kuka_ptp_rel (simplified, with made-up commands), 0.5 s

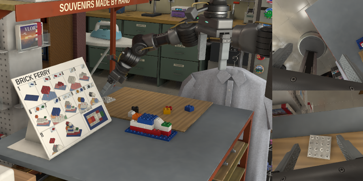R joints 90 68 -121 46 -34 7 -63, 547 -831 66, 45 -34 -82, -60 -80 0, 84. L joints 155 -7 -136 95 -25 60 -159, 457 5 398, 0 0 -100, 0 -100 0, 110. Torso joints 726. Base. Camera 992 965 639, -30 -91 -30, -95 30 3

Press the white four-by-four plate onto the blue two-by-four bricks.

R: PTP_REL {A1 -7.25, A2 -2.46, A3 1.18, A4 -3.94, A5 5.06, A6 1.90, A7 2.48}
L: PTP_REL {A1 0.09, A2 0.10, A3 0.06, A4 0.19, A5 0.00, A6 -0.08, A7 0.04}
